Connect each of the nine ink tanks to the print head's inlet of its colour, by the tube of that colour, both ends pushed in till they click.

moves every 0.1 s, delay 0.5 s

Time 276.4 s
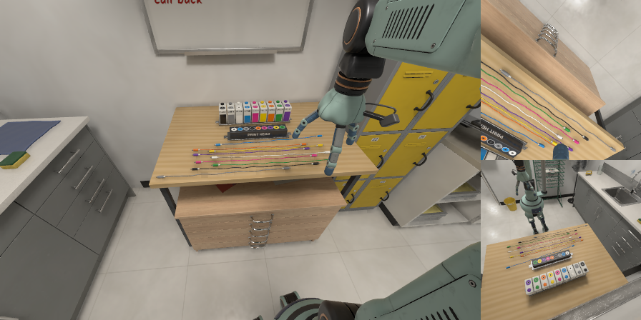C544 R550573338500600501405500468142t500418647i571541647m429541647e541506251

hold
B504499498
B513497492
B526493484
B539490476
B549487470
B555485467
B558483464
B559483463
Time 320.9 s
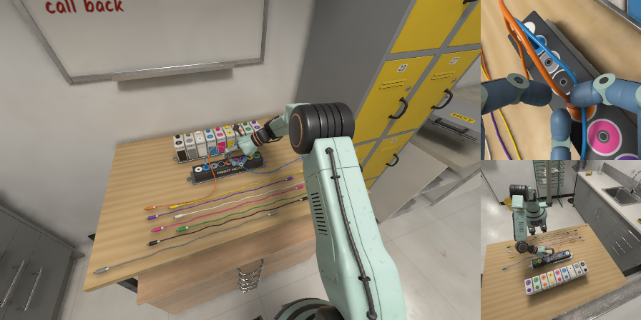C544 R480638395421561493549569554018t500483632i515509632m486508633e536553327

R499503500500499501500i498503501
R499503499
R498502498
R498502498
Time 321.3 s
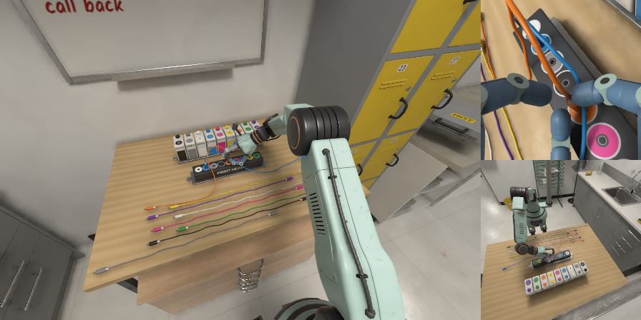C544 R480638395421561489546569555018t500483632i515510633m486508633e535555328

hold
Ri499503501
hold
hold
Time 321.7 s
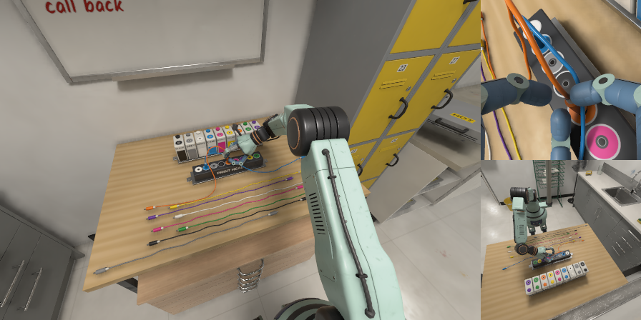C544 R480638395421560489545570556018t500483632i514509633m486508633e535555328

R499502499499500500500i499503500
hold
hold
hold
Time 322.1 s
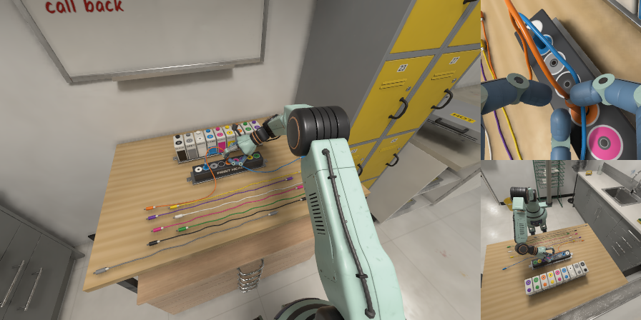C544 R480638395421560489545570556018t500483632i514509633m486508633e535555328

hold
Rt500505500i496498500m504498500
Ri496497500
R499502499t500505500m504497500
Rt500504500i500501500m500500499
Rt500504500m500501499
Rt500505500
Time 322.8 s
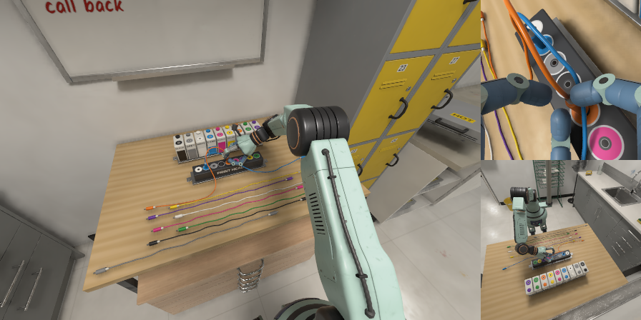C544 R480638395421560489545570556018t500483632i515509633m486508633e535555328

Rt500505500
Rt500505500
Rt500505500
Rt500501499i499500500m501499500
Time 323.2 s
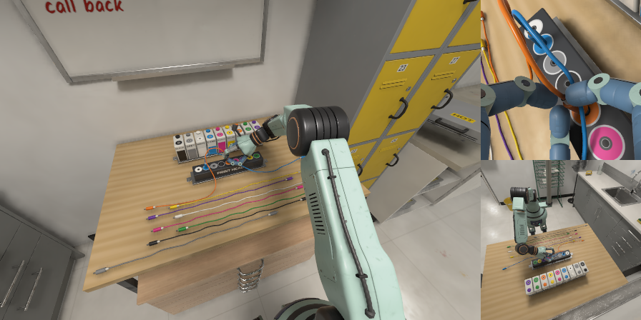C544 R479638394421560489545570555010t500489633i513506633m488506633e535555328

Rt500503497i495498498m504497498
Rt500505496i492496496m507496496
Rt500506495i491496495m507496495
R500501500
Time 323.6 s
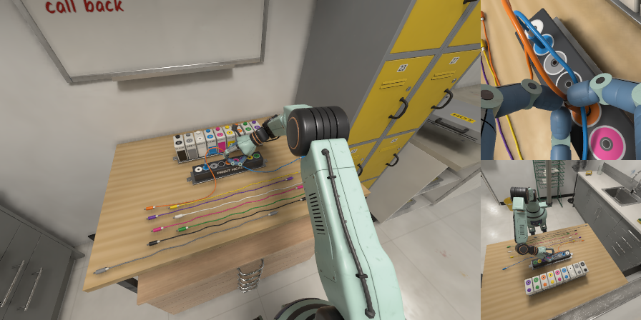C544 R479638394421560488545570555008t500494633i514507632m488507632e535555328

Rm506498496
hold
hold
R502501501499500499500t500510493i486493491m511495493
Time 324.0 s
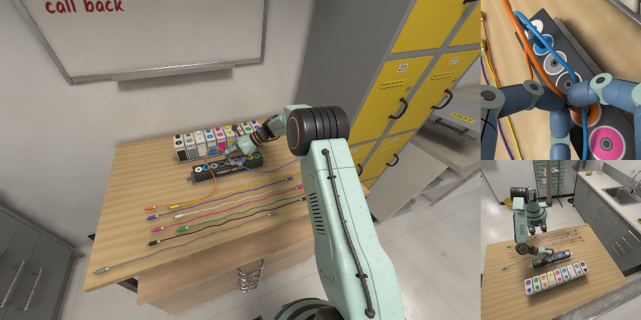C544 R479638394421560488545570555005t500495633i514507632m490505632e535555328

R503502501t500516487i479489482m518491484
R502505501t500518484i476487478m521490480
R501509501m521490480
R500512500t500517486i476487478
R500515500
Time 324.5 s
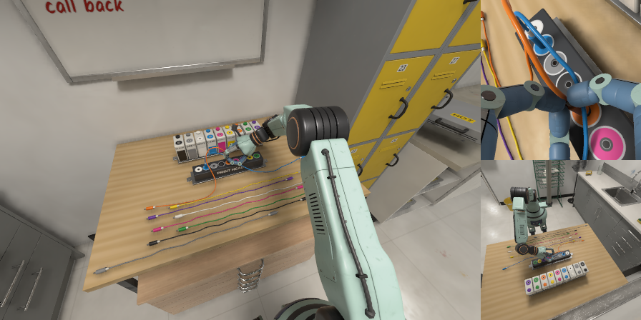C544 R479638394421560489545570555003t500495632i513507632m491504630e535555328

R500518501
R501519501
R502515502
R501513501
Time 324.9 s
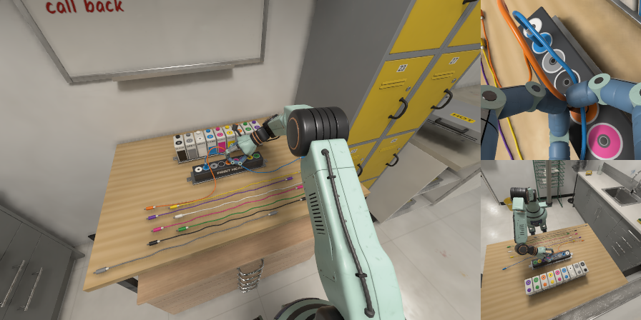C544 R480639395421560488545570555001t500497631i513506632m492503630e535556329

R500505501
R499498501
R499497501
hold
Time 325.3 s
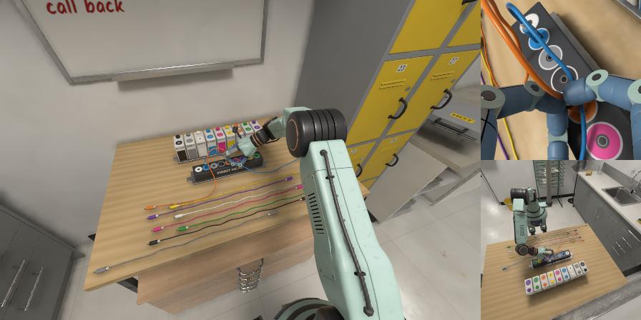C544 R480641395421560488545570556002t500496630i514502631m492501630e535557330

hold
hold
R500499501t500514488i477490481m519491482
R501498501t500501495i488496491m508497492
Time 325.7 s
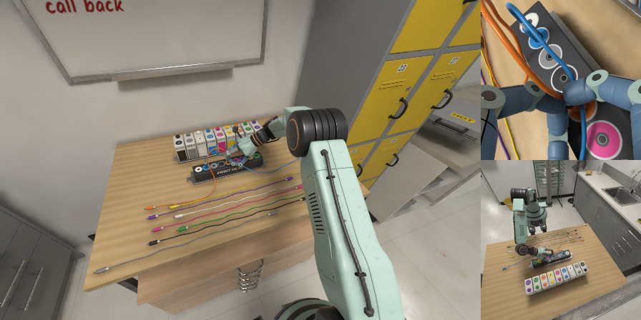C544 R480640395421561488545570555001t500497631i514503631m492502630e535556329

R501498500t500485502i501504499m494505500
R501498500t500480502i507506501m488508502
R501496500t500479503i508508501
R502496500t500489501i507505502m492506503
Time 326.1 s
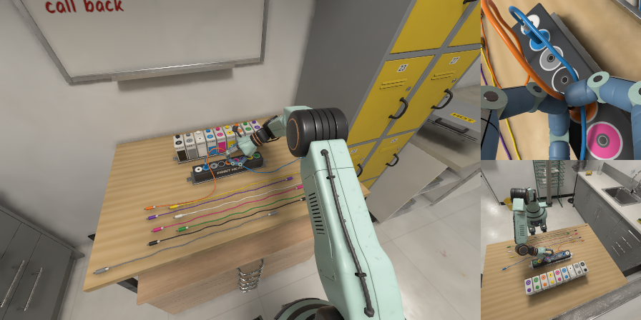C544 R480640395421560488545570555001t500498631i513505631m492503631e535556329

R505494500501499499500t500498500i503502501
R510490501503498498500m499501501
R521484501507497496500i499499500
R532479500511494493500
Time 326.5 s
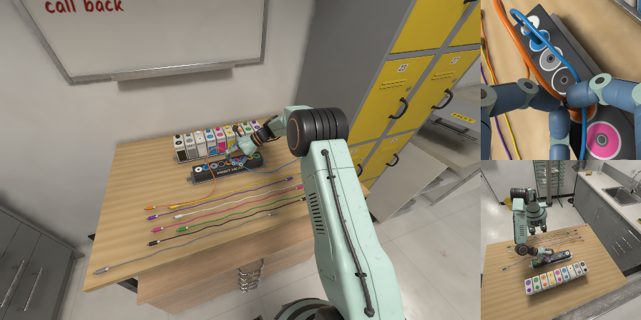C544 R480639395421560488545570555013t500486632i514507631m488506630e536556328

R542479499515490489500
R551481499518488486500
R556485498519486484500
R558489498518485483500
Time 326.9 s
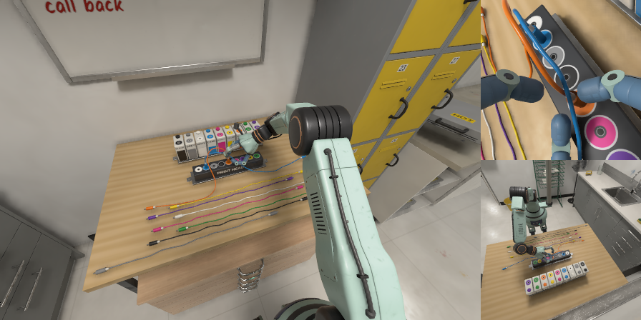C544 R483636395422562488546568557031t500476633i520512633m480512633e537554327

R560492498517484482500
R560493497515483481500
R559496497513482481500
R558501498511481481500
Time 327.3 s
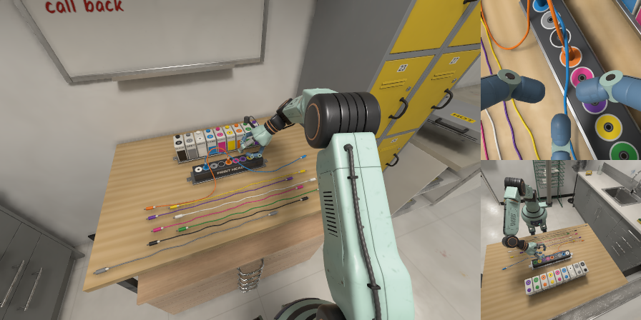C544 R501628395434575494546547576030t500477632i519511632m480512633e542543320

R557510499508480481500
R553519499505479482500
R546528499502478483500
R540533499500479484500
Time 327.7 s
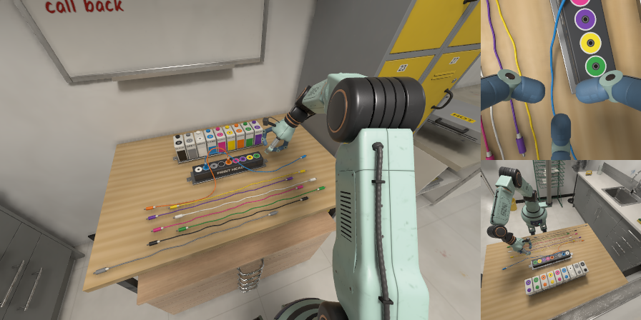C544 R528624394456590502533514593030t500477632i519511632m480512633e547534313

R530532499499482488500
R522527500498486491500
R514519500498492494500
R507511500499496497500
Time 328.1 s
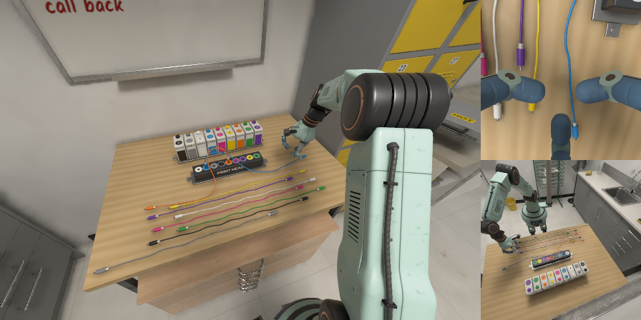C544 R553628394480598505505496600030t500477632i519511632m480512633e551533311

R502505500
hold
hold
R500500500
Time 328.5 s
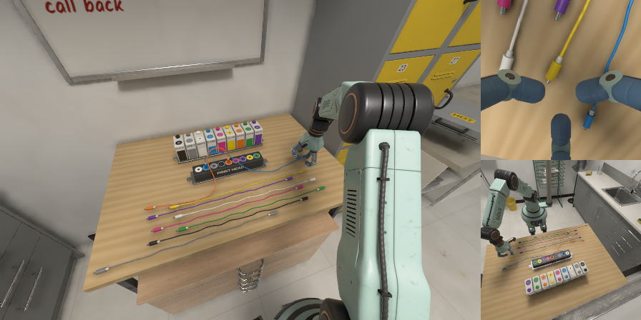C544 R568640393497600501477498597030t500477632i519511632m480512633e554539316

R500501500
R496507500
R491515501
R488523501500499499500
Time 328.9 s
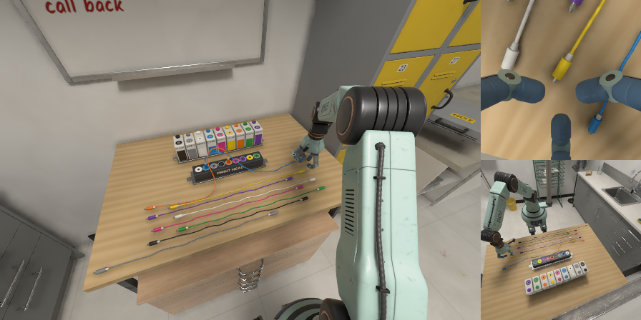C544 R570644393499600500473500596030t500477632i519511632m480512633e554540318

R487528501
R491524501
R496518500t500506500i495497500m506497500
R500512500t500502500i499500500m502499499
R500508499t500502499i496498498m504497497
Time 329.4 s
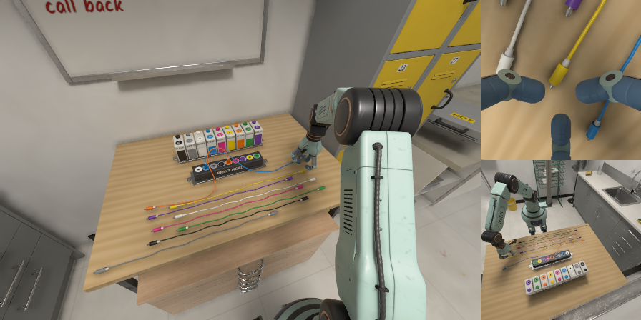C544 R568647393500600500473500596030t500477632i519511632m480512633e553541319

R500505500t500504500i496498500m505497500
R500503500m503498501
R500502500i497498501m503498501
Rt500504500i496498500m504498500
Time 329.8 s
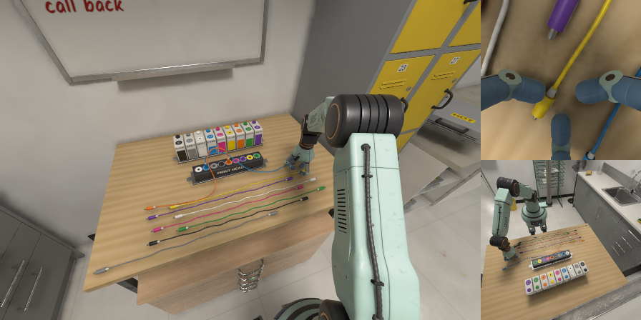C544 R564657394501600500473500596027t500478632i519511633m481511633e552546322

R500501500t500504500m503498500
Rt500499500i496497500m499500500
Ri496497500m499500500
Ri496497500
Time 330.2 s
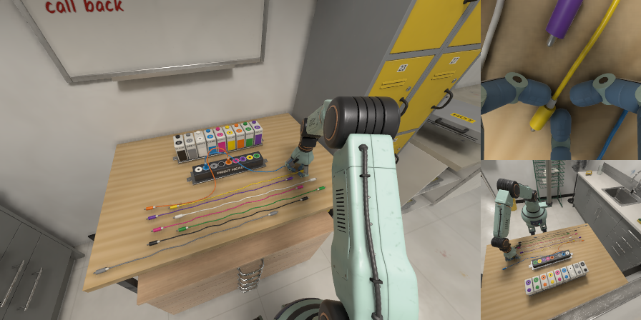C544 R564660393500600500473500596017t500483632i514508632m486508633e552547323

Ri496498500
Ri496498500
Ri496498500
Ri496498500
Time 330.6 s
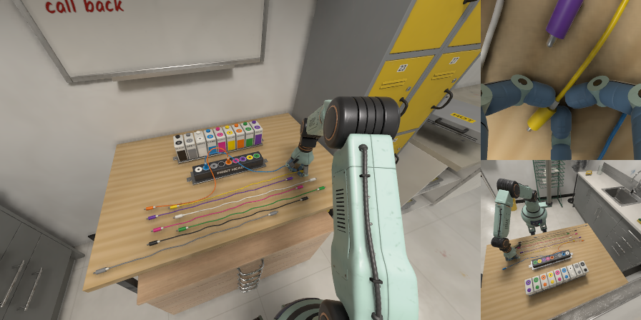C544 R564660394500600500473500596011t500486633i511506633m488507633e552547323

Ri496497500
Rt500501500i498499500
Rt500503499i498499498m503498498
Rt500506497i496497495m506497496
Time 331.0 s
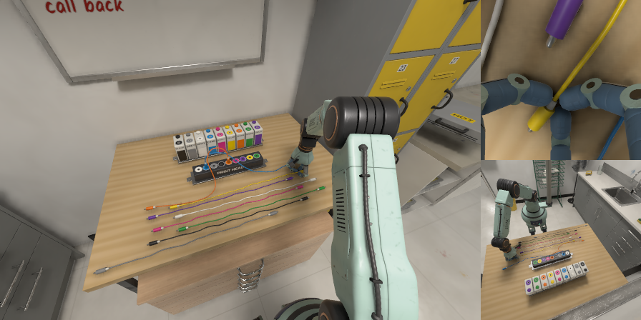C544 R564660394500600500473500596009t500484633i506504633m488507632e552547323

Rt500507497i494496494m508496495
Rt500504498i496497497m504497498
Rt500503499m502498499
Ri498498499m501499500
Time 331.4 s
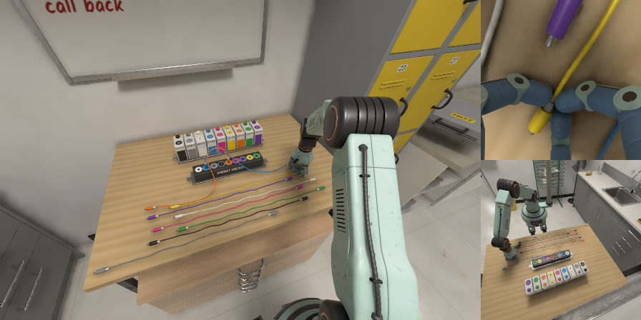C544 R564660394500600500473500596007t500483633i503502633m488507632e552547323

Rt500502499i497498498
hold
R499497500m502498499
R497490501500500501500
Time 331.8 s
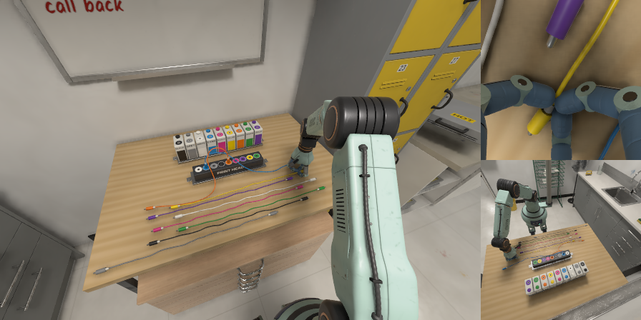C544 R564660393500600500473500596003t500486632i502502632m491506631e552547323

R491478502501502504500t500503499
R485464503501503508500
R476457503501504512500
R467454505501504517500
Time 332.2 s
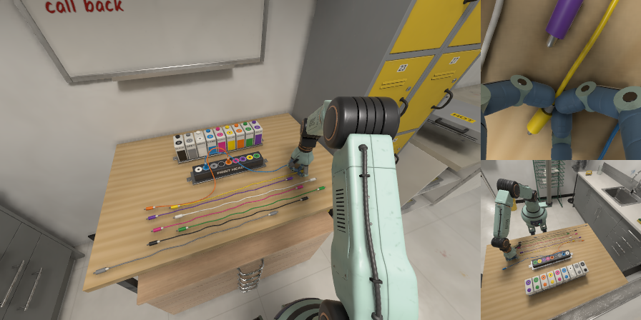C544 R564660393500600500473500596003t500486632i502502632m491506632e552547323

R459457507500503521500t500504498i496497497m503497498
R452461509500501523500i495496496m504497497
R447469510500498524500i494496496m505497497
R444474511499497525500t500505497i493495495m505496496
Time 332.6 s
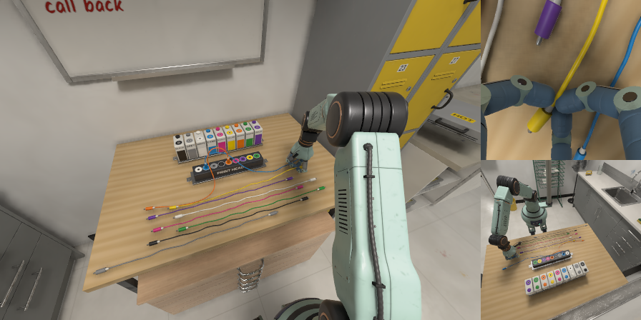C544 R560650394494600501475498597003t500486633i502502632m491506632e551543320

R442481513499495526500t500506496i493495494m506496496
R441489514499493526500
R445501513498494526500
R453515510496495525500
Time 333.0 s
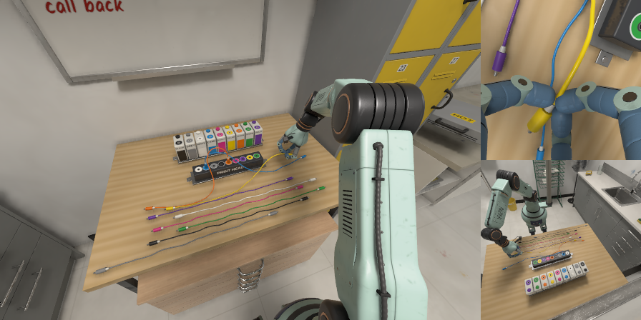C544 R542631397466594503481491598003t500486633i502502632m491506632e550538316

R466526505495496521500
R481532501496498515500
R491529498497499509500
R497519498t500505497i494496495m505497497
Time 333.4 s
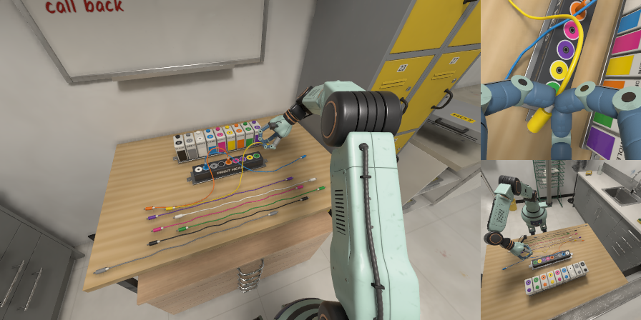C544 R516622402435576498478485596002t500486632i502502632m491506631e548545322

R500510498500500502500t500504498i495497496m504497498
hold
Rt500503499i497498498m502498499
R500501500
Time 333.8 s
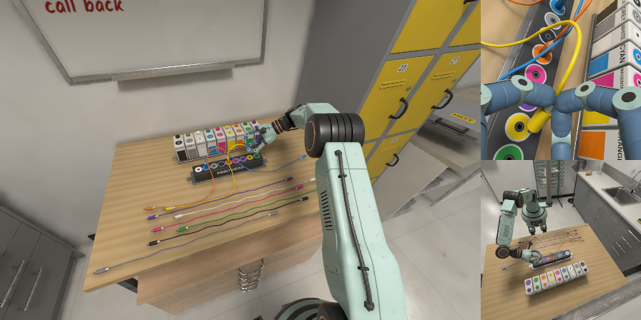C544 R500631404416553489477484596002t500486632i502502632m491506631e547562332

hold
Ri496497497
hold
R500501501
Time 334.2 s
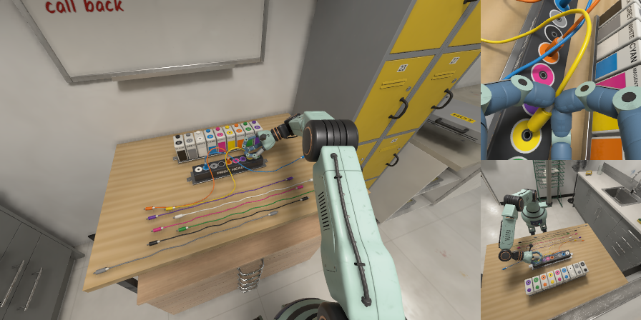C544 R499636404414549488478484596002t500486633i502502632m491506632e548566333

R501503502
R501506502
R501508501
R502506501499500498500
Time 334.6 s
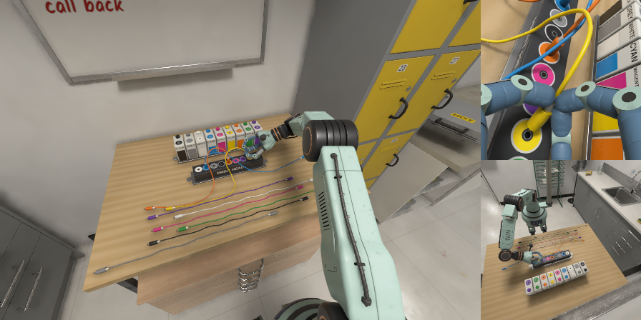C544 R499636404414550488478484596003t500486633i502502633m491506632e548566333

R504504502497500496500
R506504503496500495500t500504498
R507504503496500495500i494497496m503497498
R507503503496500495500t500505497i492496494m503497497
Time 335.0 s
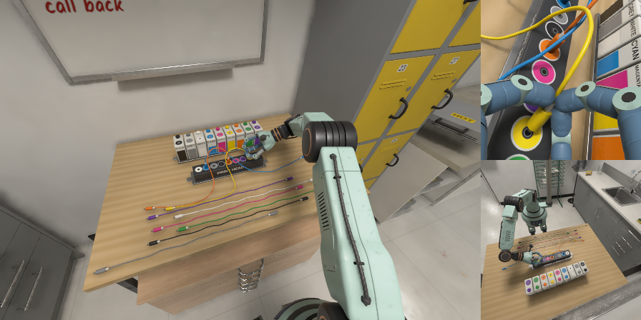C544 R500637404414550488478484596003t500486633i502502633m491506632e548567334

R507503503496500495500m503496497
R508504504497500495500
R508504504497500495500t500506496i492495494m504496497
R507505503497500496500
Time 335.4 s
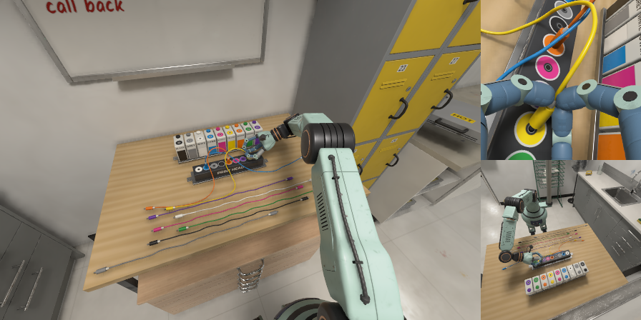C544 R501639405416553486477489597004t500486633i505502634m492506632e548569335

hold
hold
hold
Ri493496495
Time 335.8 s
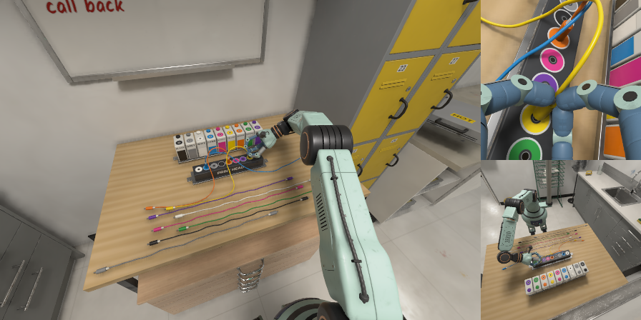C544 R503638406420558483476495597003t500486633i504502634m492506632e548571336

R501506501t500508496i490495493m506495496
R500508502500501499500t500510494i488493490m508494493
R500511502t500511493i487493489m509493492
R501514502i487492489m510493492
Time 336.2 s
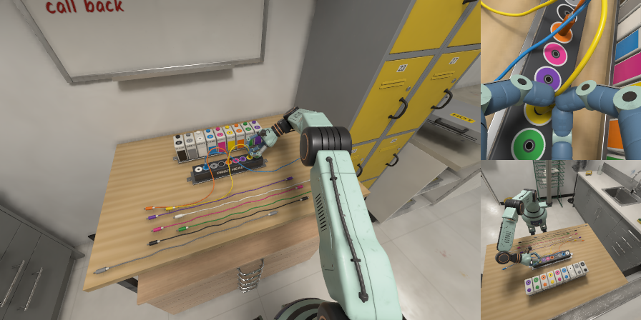C544 R504638406422560482476499597003t500485633i503502633m492506631e548572336

R501517502i486492488
R502520503t500512492m511492491
R502522503i485491487
R502519503t500513492i484491487m512491490
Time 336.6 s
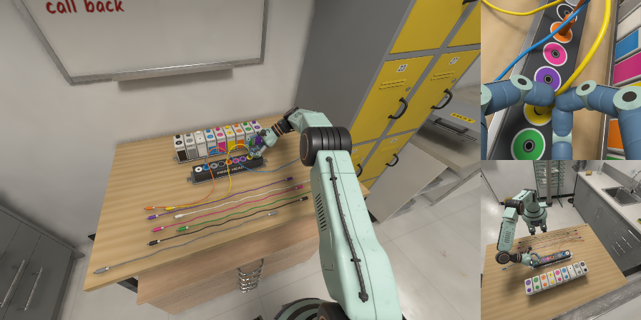C544 R504638407422560482477499597003t500485633i503502633m492506631e548572336

R500517502
R499509502t500514492i484490486m513491489
R499501502
R498500502t500515491i483490485m514490488
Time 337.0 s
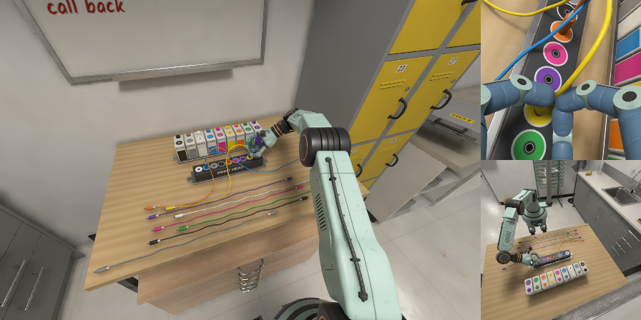C544 R504640407422560482477499597002t500485632i503502632m493506631e548573337

R498500501i482490484m515490487
Rt500516489i482490483m515490486
Rt500517489i481489482m516490485
Rt500517488i481489481
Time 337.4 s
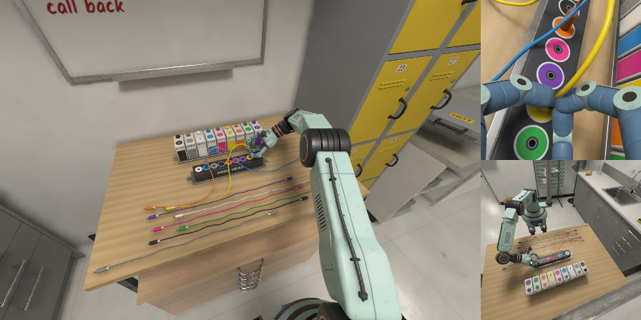C544 R505640407422560482477499597002t500485632i503502631m493506631e548573337

R499500501t500514490i484491484m514491487
Rt500505495i498499494m503498495
R499499501t500495499i513508500m491504501
R500498501t500492500i517510501m488507502
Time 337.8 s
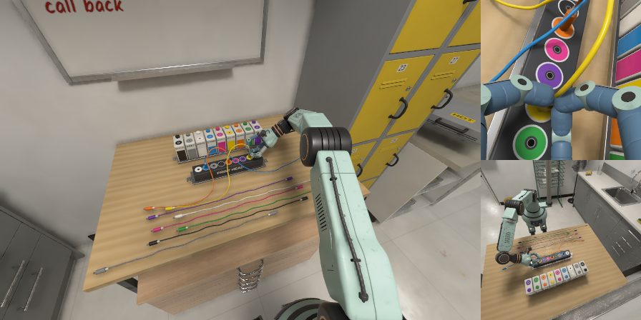C544 R505639406422561482477499597001t500485633i502501632m493505631e548572336

R500497501t500491501i519510502
R501498500i510506501
R503495500500500499500t500498500i504502500m497501500
R507491500499501498500i500500501
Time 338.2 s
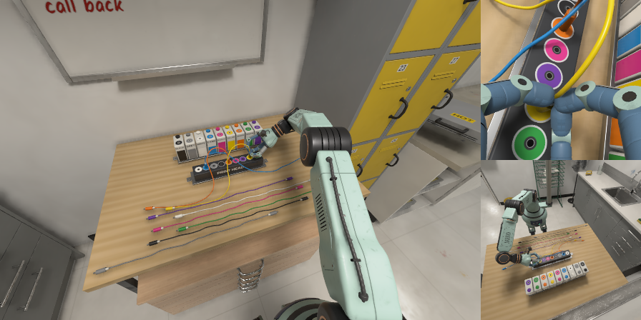C544 R505639406422561482477499597002t500485632i503502631m492505630e548572336

R513486498498504495500t500501500
R520481495496508490500i499499500
R528477489493514483500
R536477482491519477500
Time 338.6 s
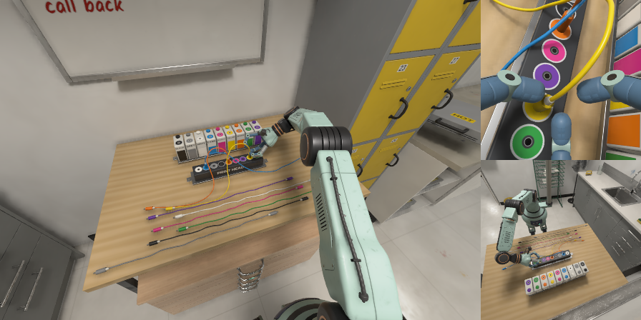C544 R505638407423561482477499597030t500476633i521512632m481511633e548572336

R539482476491522474500
R541489472492524473500
R542500471493524473500
R541511471494523473500
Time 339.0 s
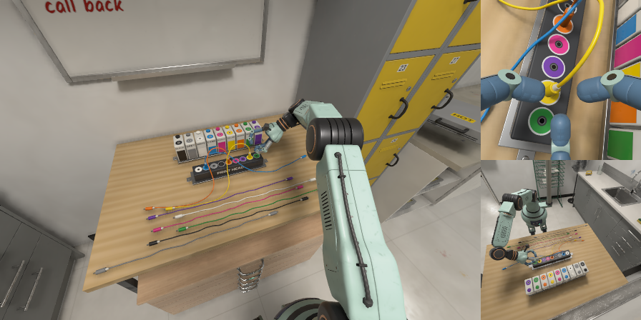C544 R512631405429569486487506599030t500477633i520512633m480511633e549564333

R537521474495521475500
R532530477497519477500
R525532482498514481500
R518528487498510486500
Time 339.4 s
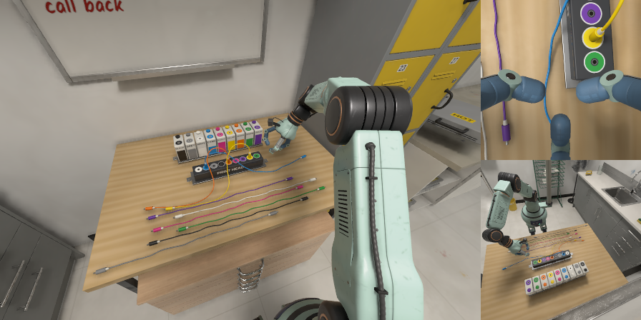C544 R531625395456590497526516595030t500477633i520511633m480511633e549540318

R513522492499506491500
R507513495500503496500
R503506497500501498500
hold
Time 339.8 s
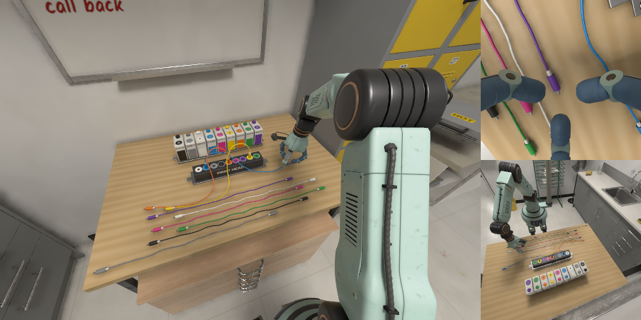C544 R547636384489599501557506582030t500477633i520511633m480511633e546530309

hold
R499501500
R496507499
R493515498500501500500
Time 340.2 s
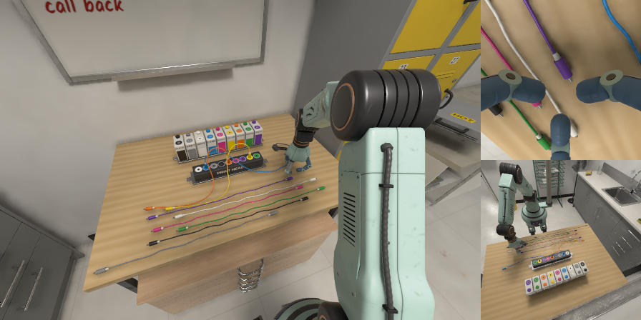C544 R552643381499600500564500577030t500477633i520511633m480511633e546531310

R490523497500502500500
R489528496
R493524497500501500500
R497517499t500506500i495497500m505497500
